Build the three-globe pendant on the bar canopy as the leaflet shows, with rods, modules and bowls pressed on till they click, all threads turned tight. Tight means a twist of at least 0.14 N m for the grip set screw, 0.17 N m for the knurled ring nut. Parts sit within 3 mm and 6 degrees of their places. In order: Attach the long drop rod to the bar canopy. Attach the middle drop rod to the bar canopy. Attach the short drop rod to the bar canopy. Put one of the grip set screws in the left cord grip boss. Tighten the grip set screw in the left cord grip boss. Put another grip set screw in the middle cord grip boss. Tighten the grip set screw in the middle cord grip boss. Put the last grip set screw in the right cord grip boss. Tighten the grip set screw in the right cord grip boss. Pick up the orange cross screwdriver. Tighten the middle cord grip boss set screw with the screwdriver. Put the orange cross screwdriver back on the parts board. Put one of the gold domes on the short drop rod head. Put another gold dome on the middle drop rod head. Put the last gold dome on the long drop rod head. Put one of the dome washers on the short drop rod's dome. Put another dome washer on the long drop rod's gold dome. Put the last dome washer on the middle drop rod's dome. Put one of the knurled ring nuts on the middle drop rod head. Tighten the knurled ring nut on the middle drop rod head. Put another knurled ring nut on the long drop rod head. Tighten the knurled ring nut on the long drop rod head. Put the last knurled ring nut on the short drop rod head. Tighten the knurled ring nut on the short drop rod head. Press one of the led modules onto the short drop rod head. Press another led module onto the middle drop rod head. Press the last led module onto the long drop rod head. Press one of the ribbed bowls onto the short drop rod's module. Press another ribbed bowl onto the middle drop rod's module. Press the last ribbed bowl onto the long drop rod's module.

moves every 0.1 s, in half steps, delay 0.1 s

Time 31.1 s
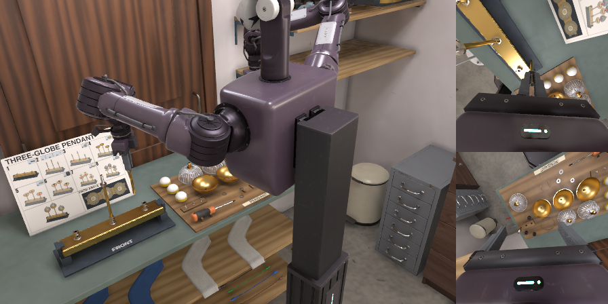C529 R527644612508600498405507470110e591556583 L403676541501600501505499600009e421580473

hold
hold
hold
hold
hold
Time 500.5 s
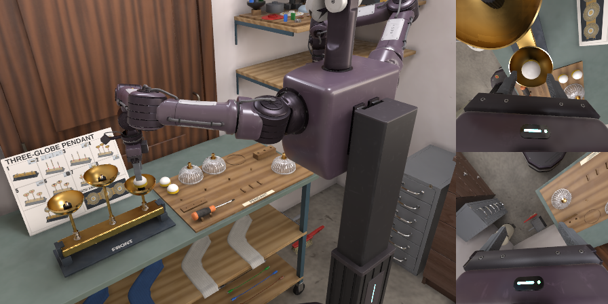C529 R591644625507600496401506488110e646556584 L415674530500600500482500598063e448588466

L552496550500516500500e506480546
L537502535500512500500e505488533
L520502516
hold
hold
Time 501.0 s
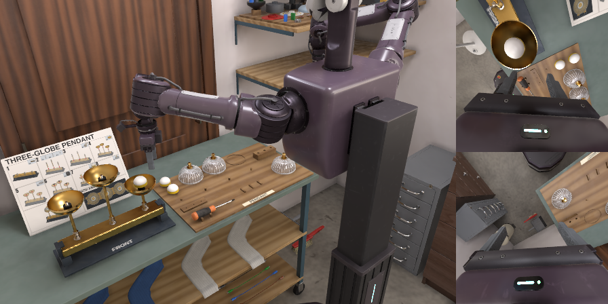C529 R591644625506600496401506488110e646556584 L426672541500600500494500600063e449583473

hold
hold
hold
L503500501
L500500500
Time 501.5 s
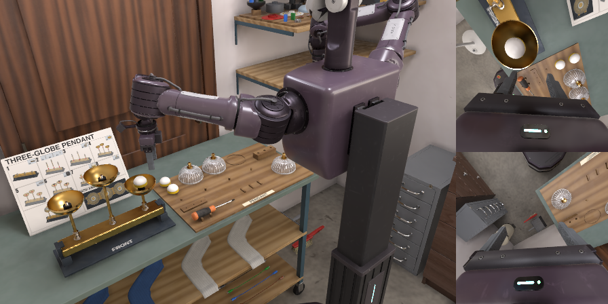C529 R591644625506600496401506488110e646556584 L425672541500600500494500600063e449583473

hold
hold
hold
B502503495
B508511481
